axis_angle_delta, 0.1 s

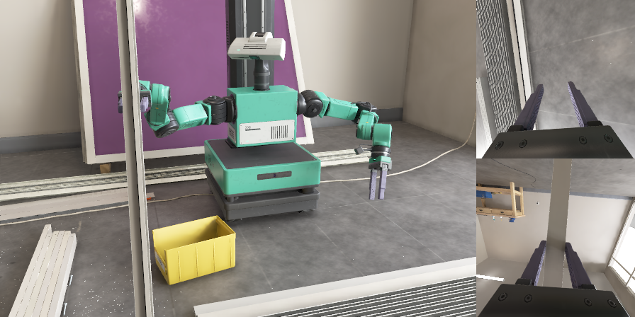R 681 -511 591, 100 -9 0, 9 100 0, 38. L 457 295 177, 39 -26 -88, -91 0 -41, 50. Camera 1699 -517 791, -92 23 -31, 25 97 -2

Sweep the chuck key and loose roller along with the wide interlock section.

right position: 0.0 0.0 0.0; rotation: 0.30 -0.93 0.21 0.1; gripper: 2.9
left position: 0.0 0.0 0.0; rotation: -0.93 -0.36 0.05 0.1
